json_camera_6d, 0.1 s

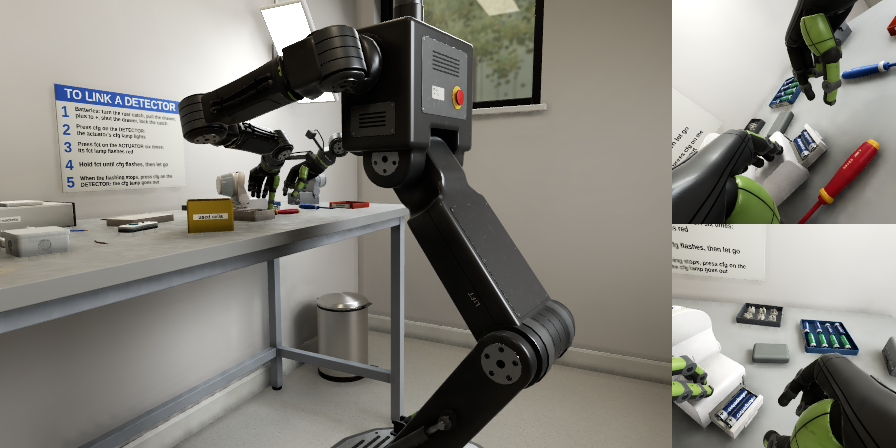R -150 -101 1530, -42 89 -20, -66 -14 74, 16, tips 15 25 124, 16 68 125, 7 44 74, -10 40 66, -22 39 60. L -210 -69 1413, -18 92 33, 33 38 -86, 96, tips 15 13 123, 21 -106 124, 4 -107 125, -13 -107 122, -27 -101 104. Base. Camera 988, -1 -99 -12
{"right": {"position": [-0.150, -0.101, 1.530], "rotation": [-0.629, -0.438, -0.642, -0.656, -0.145, 0.741], "gripper": 0.016, "thumb": [0.015, 0.025, 0.124], "index": [0.016, 0.068, 0.125], "middle": [0.007, 0.044, 0.074], "ring": [-0.010, 0.040, 0.066], "little": [-0.022, 0.039, 0.060]}, "left": {"position": [-0.210, -0.069, 1.413], "rotation": [0.926, 0.047, 0.376, 0.332, 0.377, -0.865], "gripper": 0.096, "thumb": [0.015, 0.013, 0.123], "index": [0.021, -0.106, 0.124], "middle": [0.004, -0.107, 0.125], "ring": [-0.013, -0.107, 0.122], "little": [-0.027, -0.101, 0.104]}, "base": [0.000, 0.000, 0.000]}

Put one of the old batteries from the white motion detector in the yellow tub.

{"right": {"position": [-0.152, -0.100, 1.527], "rotation": [-0.641, -0.603, -0.475, -0.523, -0.109, 0.845], "gripper": 0.019, "thumb": [0.015, 0.023, 0.125], "index": [0.015, 0.071, 0.126], "middle": [0.006, 0.044, 0.075], "ring": [-0.010, 0.040, 0.066], "little": [-0.021, 0.039, 0.060]}, "left": {"position": [-0.210, -0.067, 1.414], "rotation": [0.925, 0.047, 0.376, 0.333, 0.373, -0.866], "gripper": 0.096, "thumb": [0.015, 0.012, 0.123], "index": [0.021, -0.105, 0.124], "middle": [0.005, -0.105, 0.125], "ring": [-0.013, -0.106, 0.122], "little": [-0.028, -0.104, 0.102]}, "base": [0.000, 0.000, 0.001]}
